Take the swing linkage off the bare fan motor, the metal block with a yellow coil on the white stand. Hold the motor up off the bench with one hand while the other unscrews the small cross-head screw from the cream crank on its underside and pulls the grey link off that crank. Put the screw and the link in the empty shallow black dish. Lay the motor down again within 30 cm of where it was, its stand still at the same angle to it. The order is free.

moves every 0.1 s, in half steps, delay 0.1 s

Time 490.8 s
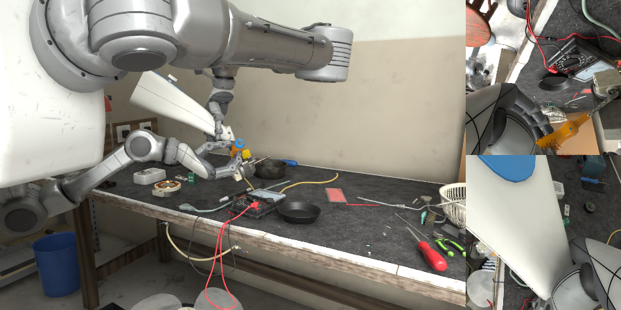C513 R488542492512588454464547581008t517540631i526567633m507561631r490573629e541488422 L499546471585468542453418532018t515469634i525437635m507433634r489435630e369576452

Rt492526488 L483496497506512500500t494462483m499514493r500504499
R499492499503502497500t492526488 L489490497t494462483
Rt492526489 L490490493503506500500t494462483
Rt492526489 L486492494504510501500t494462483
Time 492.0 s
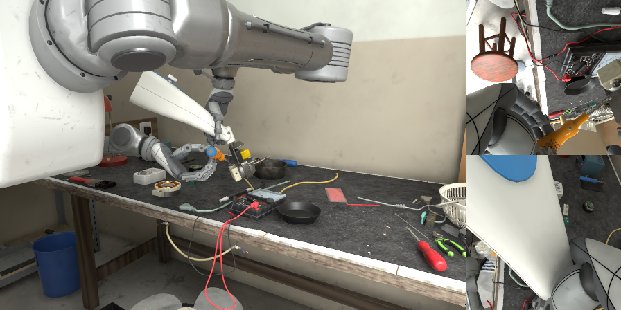C513 R487542492511588454465547581008t517540631i526567633m507561631r490573629e541488422 L485549469595469492473410535018t515469634i525436635m507433634r489434631e347543498

Rt492526488 L470510521517536503500t494462483
Rt492526488 L470506515514536500500t494462483
Rt492526488i498490497 L470504518514536500500t494462483
Rt492526488 L473506521514536503500t494462483
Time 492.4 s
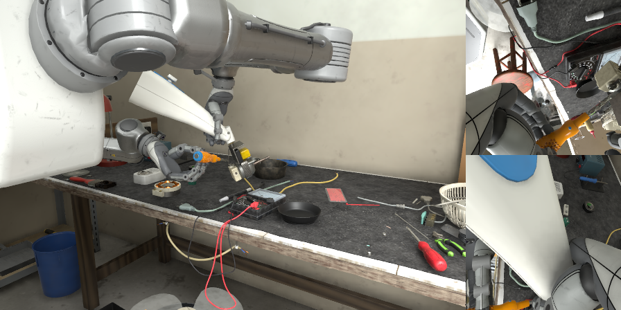C513 R487542492511588454465547581008t517540631i526567633m507561631r490573629e541488422 L477551474589474463485406529018t515469634i525436635m507433634r489434631e343538501

Rt492526489 L476504524514536503500t494462483
Rt492526488 L477504525514536503500t494462483
Rt492526488i499492498 L480504525514536503500t494462483
Rt492526488 L483502528517534503500t494462483
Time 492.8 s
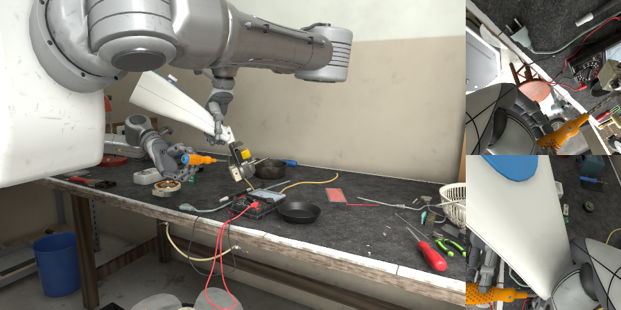C513 R487542492511588454465547581007t517540631i525566633m507561631r490572629e541488422 L472553478579480442493403524018t515469634i525436635m507433634r489434631e344536503

Rt492526488 L484502529517534503500t494462483
Rt492526488 L484502532515536504500t494462483
Rt492526488 L487500532514536503500t494462483
Rt492526488 L491498534514536503500t494462483
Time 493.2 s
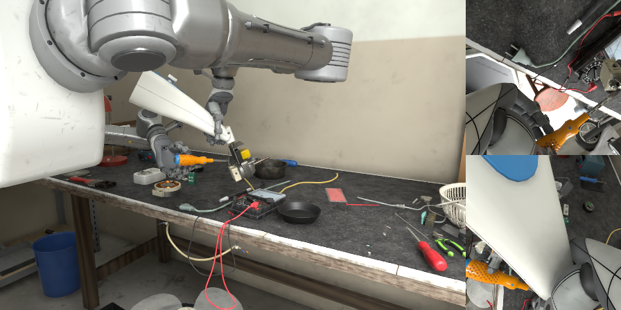C513 R487542492511588454465547581007t517540631i525566633m507561631r490572629e541488422 L467554484562489422500401514018t515469634i525436635m507433634r489434631e351530508

Rt492526488 L494498534515536504500t494462483
Rt492526488 L495498532515536504500t494462483
Rt492526488 L497498534515536504500t494462483
Rt492526488m499495498 L500496531515534504500t494462483
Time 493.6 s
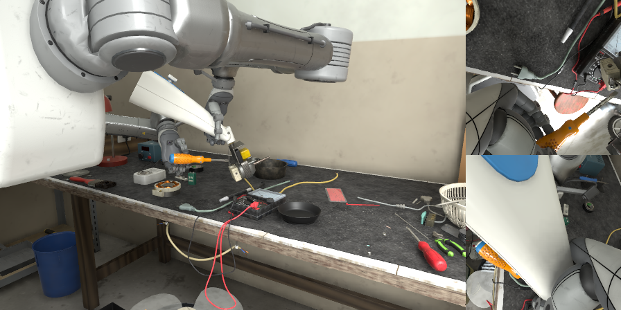C513 R487542492511588454465547581007t517540631i525566633m507561631r490572629e541488422 L464555492537499407505400503018t515469634i525436635m507433634r489434631e361524512

Rt492526488 L501494521511524503500t494462483
Rt492526488 Lt494462483
Rt492526489 L499498499t494462483
Rt492526489 Lt494462483
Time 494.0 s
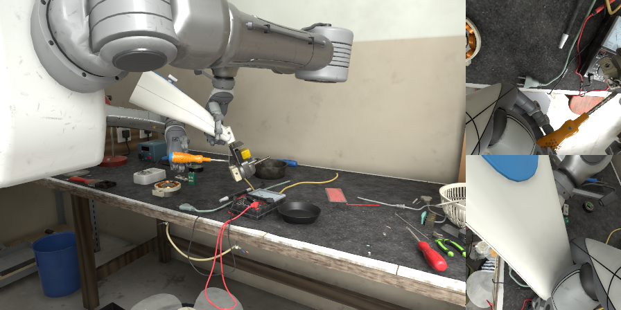C513 R487542492511588454465547581007t517540631i525566633m506561631r490572629e541488422 L464555495524505403507400497018t515469634i525436635m507433634r489434631e370519515

Rt492526488 Lt494462483
Rt492526488 L504500504503504500500t494462483
Rt492526488 L506502511504508501500t494462483
Rt492526488 L507502513506510500500t494462483r500505499
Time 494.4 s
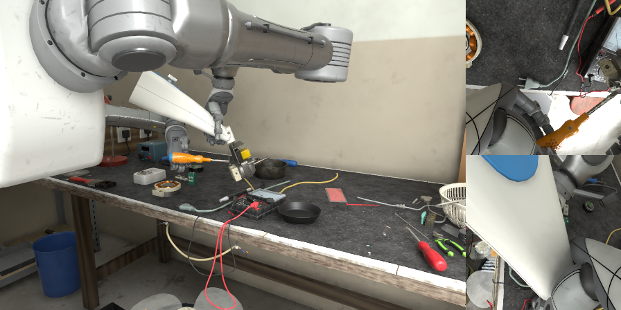C513 R487542492511588454465547581007t517540631i525566633m506561631r490572629e541488422 L464555497522506403506400495018t515469634i525436635m507433634r489434631e371518515

Rt492526488 L504502507506508500500t494462483
Rt492526489 L501500501504504501500t494462483
Rt492526489 Lt494462483r500506498
Rt492526488 L499498496t494462483
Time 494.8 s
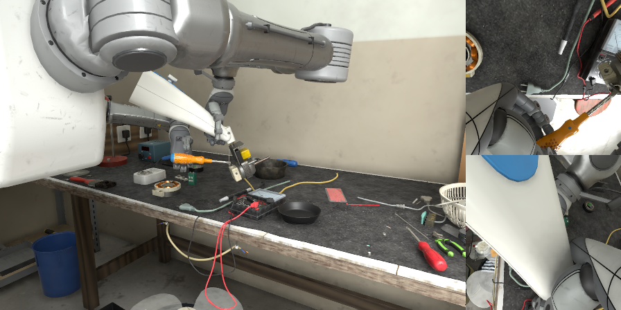C513 R487542492511588454465547581007t517540631i525566633m506561631r490572629e541488422 L465556498518509402507401492018t515469634i525436635m507433634r489435631e375517515

Rt492526488 L500500494t494462483
Rt492526488 L500500492t494462483
Rt492526488 L500498492t494462483
Rt492526488 Lt494462483
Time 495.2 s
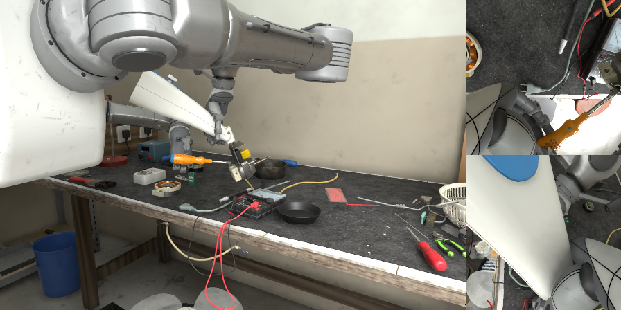C513 R487542492511588454465547581007t517540631i525566633m506561631r490572629e541488422 L465557498518509402507401492018t515469634i525436635m507433634r489435631e375517515

Rt492526488 Lt494462483
Rt492526488 L500498497t494462483
Rt492526488 L500500497t494462483
Rt492526488 L500500497499498499500t494462483
Rt492526488 L500500497t494462483
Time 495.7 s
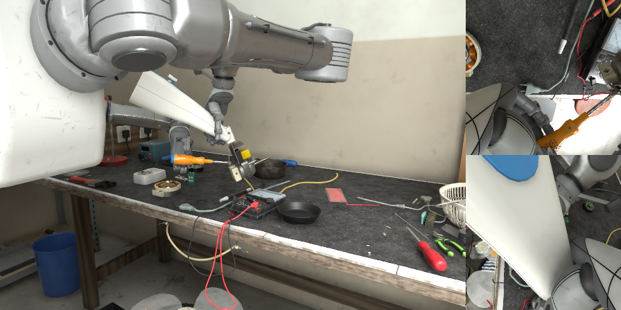C513 R487542492511588454465547581007t517540631i525566633m506561631r490572629e541488422 L465557498518509402507401492018t515469634i525436635m507433634r489435631e375517515

Rt492526488 Lt494462483
Rt492526488 Lt494462483
Rt492526488 Lt494462483
Rt492526488 Lt494462483
Rt492526488 Lt494462483
Rt492526488 L497496497t494462483
Rt492526488 L496492496t494462483
Rt492526488 L496488496t494462483
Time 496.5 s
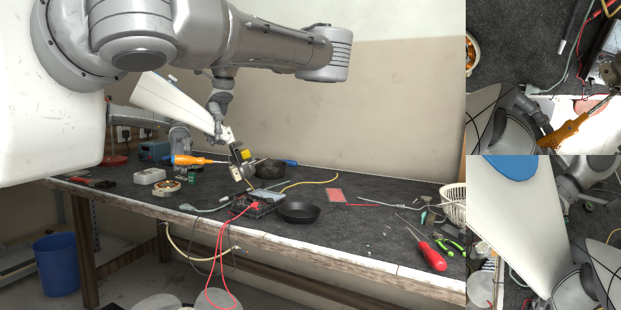C513 R487542492511588454465547581007t517540631i525566633m506561631r490572629e541488422 L465557498519508402506400493018t515469634i525436635m507433634r489435631e375518515

Rt492526488 L497488494t494462483
Rt492526488 L497492494t494462483
Rt492526488 Lt494462483
Rt492526488 Lt494462483
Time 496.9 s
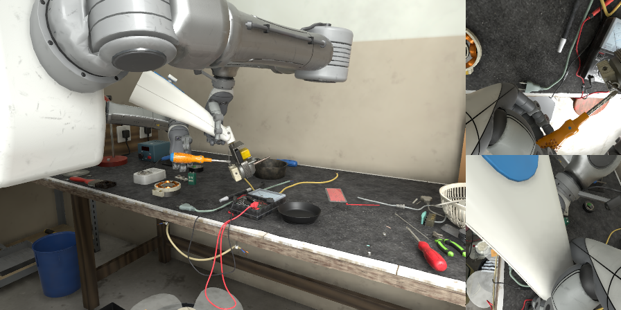C513 R487542492511588454465547581007t517540631i525566633m506561631r490572629e541488422 L465555497519508402506400493018t515469634i525436635m507433634r489435631e374517515

Rt492526488 Lt494462483
Rt492526488 Lt494462483
Rt492526488i499492499 L500500494500498500500t494462483
Rt492526488 L499502490499496499500t494462483
Rt492526488 L497502491t494462483
Rt492526488i499490497 L497502494t494462483
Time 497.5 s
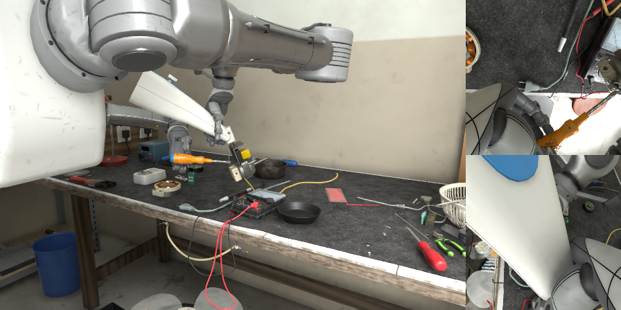C513 R487542492511588454465547581008t517540631i525567634m506561631r490572629e541488422 L465556497520508402506400493018t515469634i525436635m507433634r489435631e373518515

Rt492526488i499489497 L500500497t494462483
Rt492526488 L501500499t494462483i497516494
Rt492526488i499491498 L500498500t494462483
Rt492526488 Lt494462483
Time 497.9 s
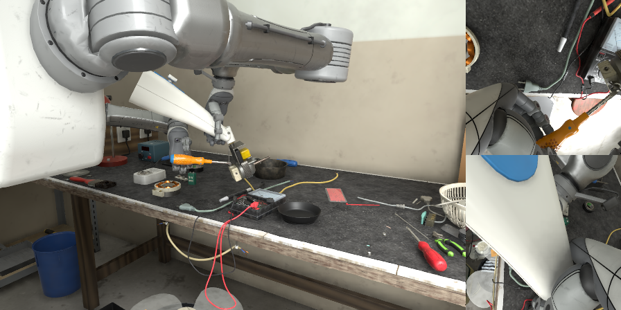C513 R487542492511588454465547581008t517540631i525566633m506561631r490572629e541488422 L465557497521507402506400494018t515469634i525436635m507433634r489435631e373518515

Rt492526488 L499498499t494463483
Rt492526488 L500500497t494463483
Rt492526488 Lt494463483
Rt492526488 L500500494t494463483
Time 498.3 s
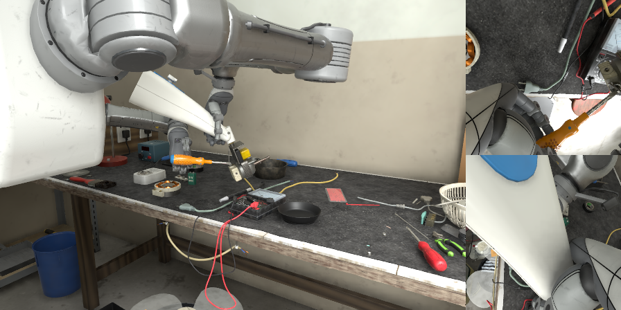C513 R487542492511588454465547581008t517540631i525567633m506561631r490572629e541488422 L465557497521507402506400494018t515469633i525436635m507433634r489435631e373518515

Rt492526488 Lt494463483
Rt492526488 Lt494463483
Rt492526488 L500498497t494463483
Rt492526488 Lt494463483
Rt492526489 Lt494463483r500507497
Rt492526489 Lt494463483
Rt492526488 L499498493499496501500t494463483
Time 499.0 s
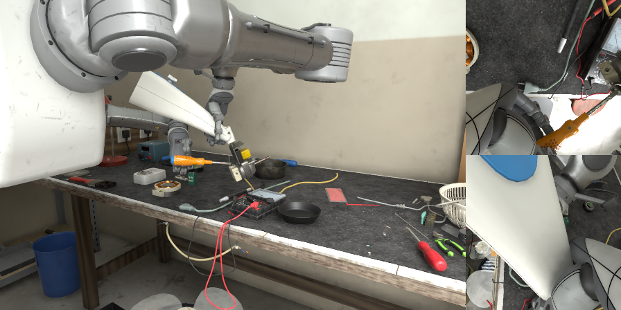C513 R487542492511588454465547581008t517540631i525567633m506561631r490572629e541488422 L465557497521507402506400494018t515469633i525436635m507433634r489435631e374519515

Rt492526488 L499498484494488500500t494462483r500506498
Rt492526488 L499500476490478498500t494462483e469516494
Rt492526489 L500500469489472497500t494462483e456524490
Rt492526489 L502500465489468497500t494462483
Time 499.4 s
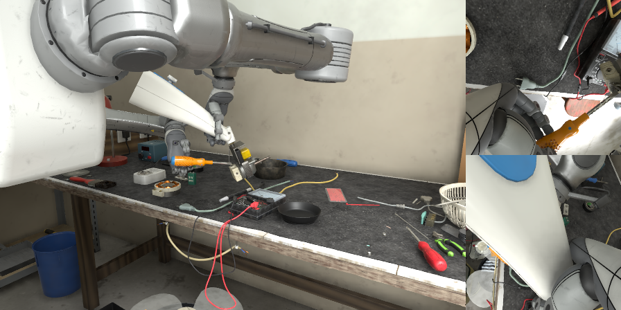C513 R487542492511588454465547581008t517540631i525567633m506561631r490572629e541488422 L466557495528504404506400498018t515469633i525436635m507433634r489435631e369521514

Rt492527488 L505500462486466497500t494462484
Rt492527488 L508498459485464496500t494462484
Rt492527488 L509498461485464496500t494462484
Rt492527488 L512496461485466496500t494462483r500505498
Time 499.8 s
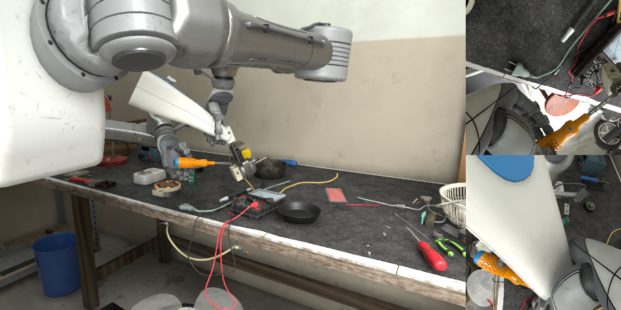C513 R487542492512588454465547581008t517540631i525567633m506561631r490572629e541488422 L468557487553494415502400509018t515469634i525437635m507433634r489435631e358527511

Rt492527488 L515494463485466496500t494461483
Rt492527488 L516494465483466497500t494461483
Rt492526488 L517494463483464497500t494461483m500513494
Rt492526488 L519492465485464496500t494461483i498515494r500504499
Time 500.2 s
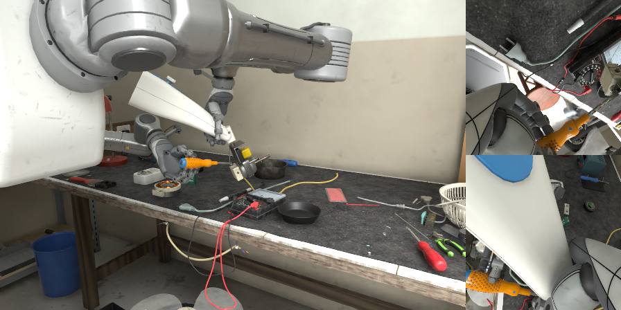C513 R487542492512588454465547581008t517540631i526567633m506561631r490572629e541488422 L472556481571484432496402519018t515469634i525437635m507433634r489436630e349534505

Rt492526488 L522492468486466494500t494461483
Rt492526489 L523490469485466496500t494461483
Rt492526489 L524490471485466496500t494461483
Rt492526489 L526488472485466496500t494461483
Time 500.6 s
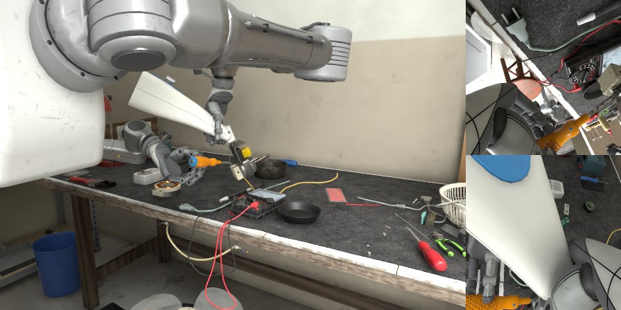C513 R487542492512588454465547581008t517540631i526567633m506561631r490571629e541488422 L476555476584477451489404526018t515469634i525437635m508433634r489435631e345539500

Rt492526489 L529488475487466496500t494461483
Rt492526489 L527488479487468496500t494461483
Rt492526488 L523488483489472497500t494461483
Rt492526488 L520490486489476497500t494461483
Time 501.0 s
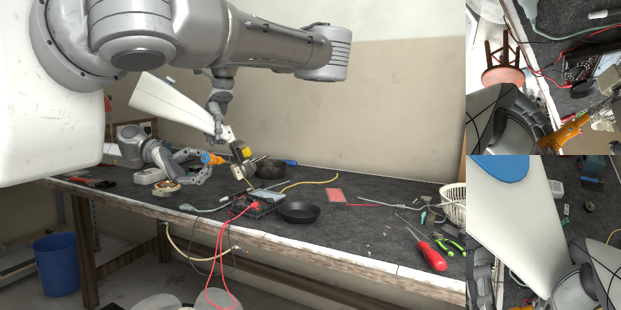C513 R487542492512588454465547581007t517540631i526567633m506561631r490571629e541488422 L482553473592471475479407531018t515469634i525437635m508433634r489435631e345540500

Rt492526489 L519490485492480497500t494461483e532464533
Rt492526489 L520490483492480497500t494461483e527504505
Rt492526489 L521486485492480497500t494461483e515564458
Rt492526489 L523488486490476498500t494461483e512606418
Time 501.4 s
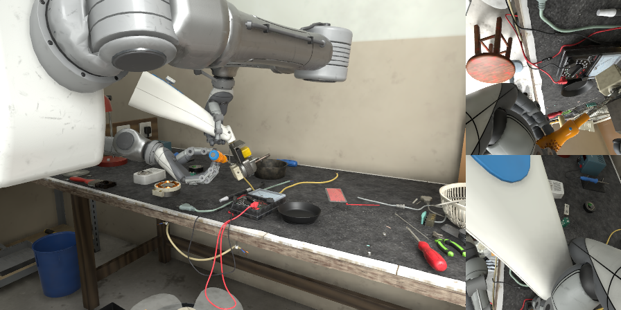C513 R487542492512588454465547581007t517540631i526567633m506561631r490571629e541488422 L487551471594467494471411534018t515469634i525437635m508433634r489435631e350536504

Rt492526488 L526486489489472497500t495461483
Rt492526488 L531486492487466496500t495461483
Rt492526489 L535484493486464497500t495461483m498513494
Rt492526489 L534484495486464497500t495461483
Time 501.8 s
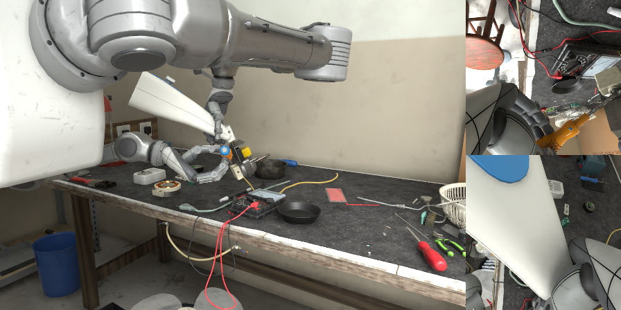C513 R487542492512588454465547581007t517541631i526567633m506561631r490571629e541488422 L492549471593465515462414534018t515469634i525437635m508433634r489435631e353559484

Rt492526489 L531484498486464497500t495461483
Rt492526488 L530486499486466497500t495461483
Rt492526488r499491498 L527488502487470496500t495461483
Rt492526489 L520490500492476497500t495461483e548524426
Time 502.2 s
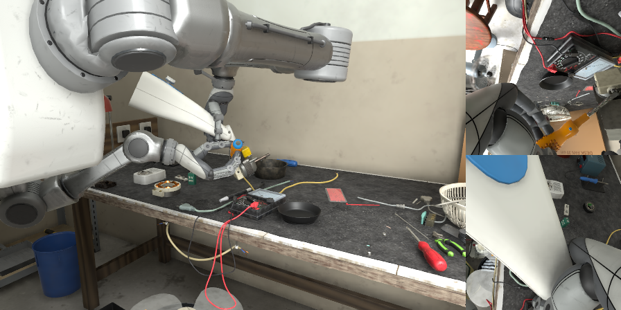C513 R487542492512588454465547581007t517541631i526567633m506561631r490571629e541488422 L499546472585466540453418532018t515469634i525437635m507433634r489435631e366574458

Rt492525489 L508494500t495461483e527510462
Rt492525489 L501496499t495461483e511502489
Rt492526489r500491497 L499498499499498499500t495461483e504500499
Rt492525489 Lt495461483e503500503
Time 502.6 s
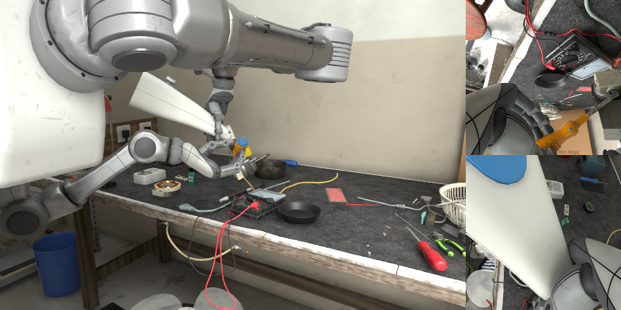C513 R487542492512588455464547581007t517541631i526567633m506561631r489570629e541488422 L500545472582467547450419531018t515469634i525437635m507433634r489435631e372577448

Rt492525489 L499496499t495461483
Rt492525489 Lt495461483
Rt492525489 L496498499501504499500t495461483
Rt492525489 L487502496506512500500t495461483
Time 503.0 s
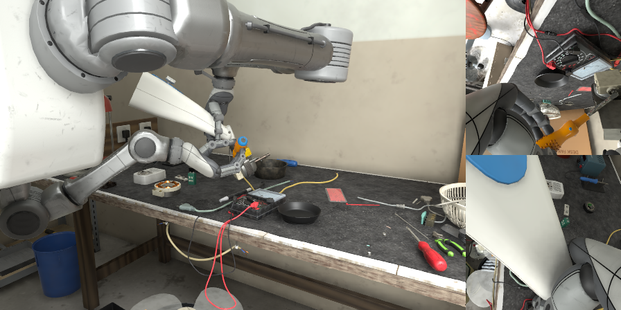C513 R488542492512588455464547581007t517541631i526567633m506561631r490570629e541488422 L500545472582467547449420531018t515469634i525437635m507433634r489435631e372577449

Rt492525489 L479504495507518502500t495461483
Rt492525489 L475504497510522502500t495461483
Rt492525489m500496499 L477500497510520502500t495461483
Rt492525489i499490498 L485494496t495462483
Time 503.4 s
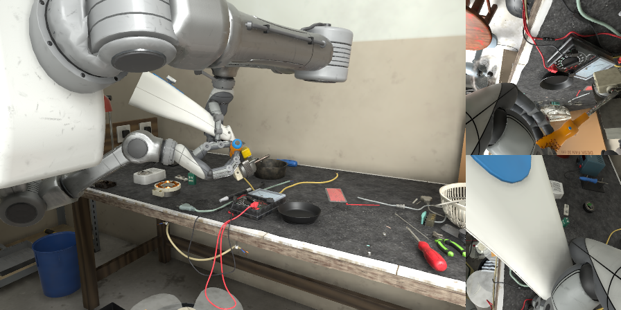C513 R487542492512588454465547581007t517541631i525567633m506561631r490570629e541488422 L497546472587466535454417533018t515469634i525436635m507433634r489435631e365574459

Rt492526488i499490497 L489490494503506500500t495462483r500505498
Rt492526488 L487492493504510501500t495462483
Rt492525488 L480496494507518502500t495462483
Rt492525488i498492498 L472504497511528503500t495462483
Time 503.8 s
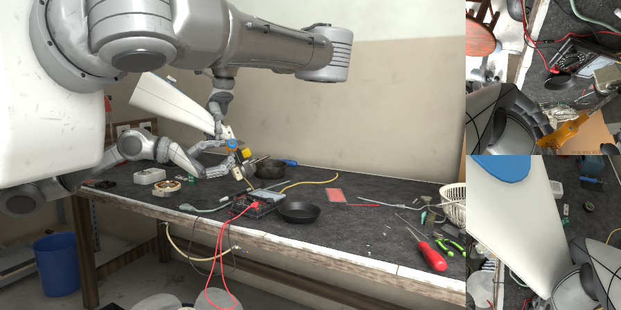C513 R487542492511588454465546581006t517541631i526566633m507561631r490570629e541488422 L494545470590466527458416533018t515469634i525436635m507433634r489435631e361571467

Rt492525489 L466510500514534503500t495462483
Rt492525489 L465512504514536503500t495462483
Rt492525489i499491498 L466510505514536503500t495462483
Rt492525489 L469508508514530503500t495462483
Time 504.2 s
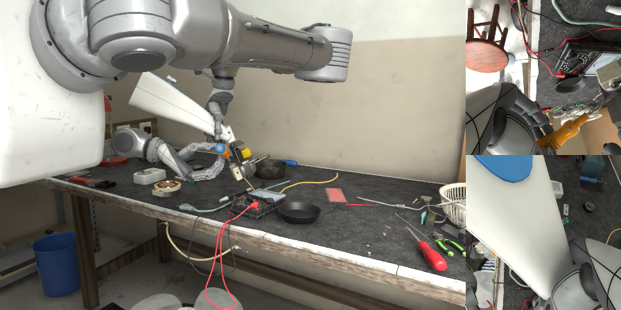C513 R487542492511588454465547581006t517541631i525566633m507561631r490570629e541488422 L488547469594466503467412535018t515469634i525436635m507433634r489435631e351555488

Rt492525489 L472506511511526503500t495462483e490380588
Rt492525489 L473508515513526504500t495462483e485434542
Rt492525489 L474508519514528503500t495462483e475498494
Rt492525489 L470508515514534503500t495462483
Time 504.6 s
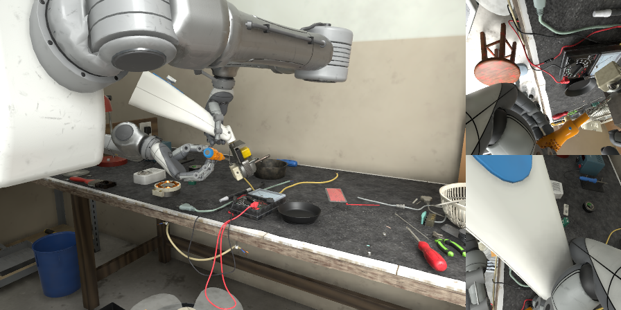C513 R487542492511588454465547581007t517541631i525566633m507561631r490570629e541488422 L482550472594470482477408532018t515469634i525436635m507433634r489435631e347533505

Rt492525489 L470506515514536500500t495462483
Rt492525489 L470506518516536502500t495462483
Rt492525489m500495498 L473506521514536503500t495462483
Rt492525489 L476504524514536503500t495462483
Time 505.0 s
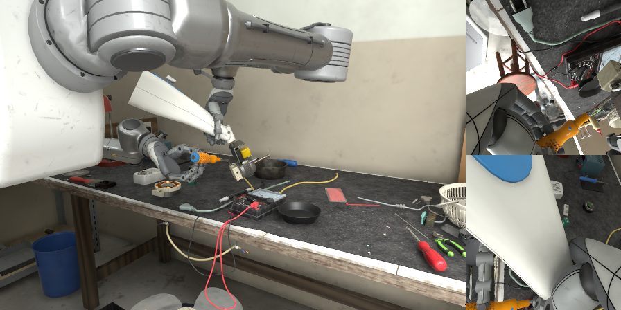C513 R487542492511588454465547581007t517541631i525566633m507561631r490570629e541488422 L476552475587475456487405527018t515469634i525436635m507433634r489435631e343537501

Rt492525489 L477502525516536502500t495462483
Rt492525489m499496498 L478502527516536502500t495462483
Rt492525489 L480502528515536504500t495462483
Rt492525489 L484502529515536504500t495462483
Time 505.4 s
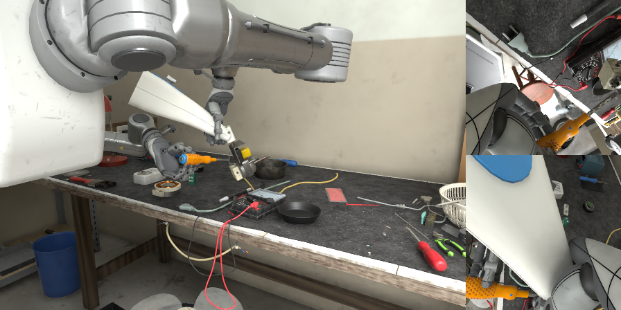C513 R487542492511588454465547581006t517541631i525566633m507560631r490570629e541488422 L470553480573482434495402520018t515469634i525436635m507433634r489435631e345533505

Rt492525489 L485502531515536504500t495462483
Rt492525489 L488502531515536504500t495462483
Rt492525489 L491500534515534504500t495462483
Rt492525489 L494498534515534504500t495462483
